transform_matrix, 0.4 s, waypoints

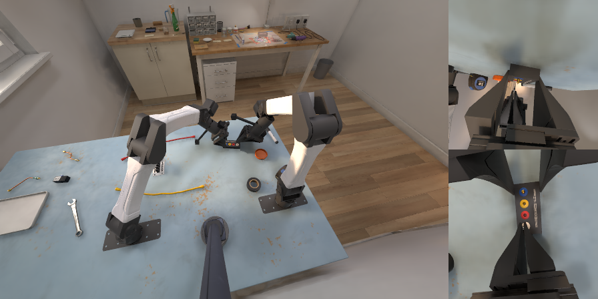R 377 -185 851, 5 45 -89, 98 -18 -4, 4. L 403 -121 820, -21 -70 -68, 96 -28 -1, 43. Camera -88 -15 1437, 58 -12 -80, -21 -98 0
right matrix: 0.180 0.983 0.046 0.377 0.876 -0.182 0.447 -0.185 0.448 -0.040 -0.893 0.851; gripper: 0.004
left matrix: 0.182 0.960 -0.215 0.403 0.655 -0.281 -0.702 -0.121 -0.734 -0.013 -0.679 0.820; gripper: 0.043

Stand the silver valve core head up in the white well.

right matrix: 0.180 0.983 0.046 0.379 0.876 -0.182 0.447 -0.185 0.448 -0.040 -0.893 0.849; gripper: 0.000
left matrix: 0.188 0.960 -0.210 0.403 0.664 -0.282 -0.693 -0.121 -0.724 -0.009 -0.690 0.820; gripper: 0.039
